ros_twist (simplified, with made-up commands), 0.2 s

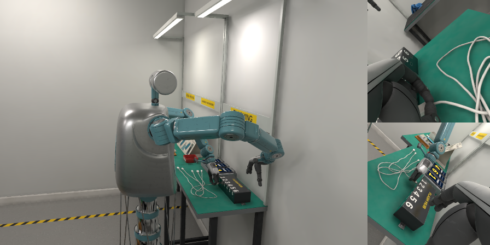R 492 -230 211, 0 12 -99, 1 99 12, 96, tips 15 -12 123, 21 106 124, 4 106 125. L 419 117 20, 2 -13 -99, -18 97 -13, 0, tips 17 -37 106, 20 -52 109, 6 -45 63. Base. Camera -129 -1305 706, 23 95 -19, 97 -23 2

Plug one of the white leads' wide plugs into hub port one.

right_twist: {linear: {x: 0.000, y: 0.000, z: 0.000}, angular: {x: 0.00, y: 0.00, z: 0.00}}
right_gripper: {position: 0.096}
right_thumb: {thumb_x: 0.000, thumb_y: 0.000, thumb_z: 0.000}
right_index: {index_x: 0.000, index_y: 0.000, index_z: 0.000}
right_middle: {middle_x: 0.000, middle_y: 0.000, middle_z: 0.000}
left_twist: {linear: {x: 0.018, y: 0.002, z: 0.005}, angular: {x: 0.00, y: 0.00, z: 0.00}}
left_gripper: {position: 0.000}
left_thumb: {thumb_x: 0.000, thumb_y: 0.000, thumb_z: 0.000}
left_index: {index_x: 0.000, index_y: 0.000, index_z: 0.000}
left_middle: {middle_x: 0.000, middle_y: 0.000, middle_z: 0.000}
cmd_vel: {linear: {x: 0.000, y: 0.000}, angular: {z: 0.00}}
